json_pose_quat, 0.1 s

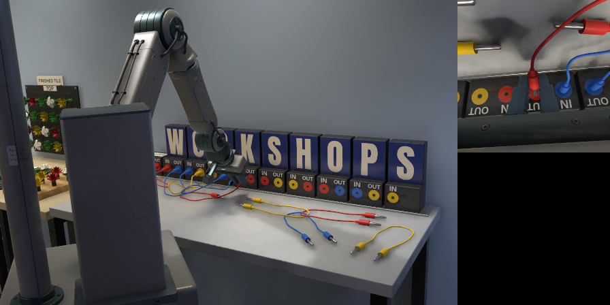R 473 -397 930, 44 -50 -75, 75 66 1, 13. Base. Camera -927 18 1371, 94 -26 -23, -28 -96 -5
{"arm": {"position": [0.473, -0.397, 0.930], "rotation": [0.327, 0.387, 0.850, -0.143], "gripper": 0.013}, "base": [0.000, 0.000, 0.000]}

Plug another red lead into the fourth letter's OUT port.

{"arm": {"position": [0.476, -0.400, 0.930], "gripper": 0.000}}
